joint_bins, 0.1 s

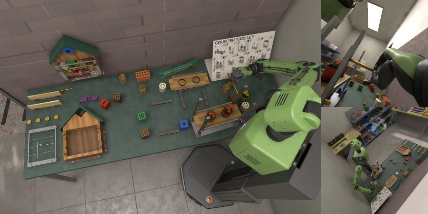R joints -39 67 82 81 52, 292 -339 259, 34 79 -50, 31 41 86, 0, tips 18 37 106, 19 55 108, 7 43 70, -9 34 65. Torso joints 802. Base. Camera 235 401 1381, 24 -30 -92, -79 -61 -1

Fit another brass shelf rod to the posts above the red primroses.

128 127 128 129 128 0 128 128 128 128 128 128 128 128 128 128 128 128 128 128 128 128
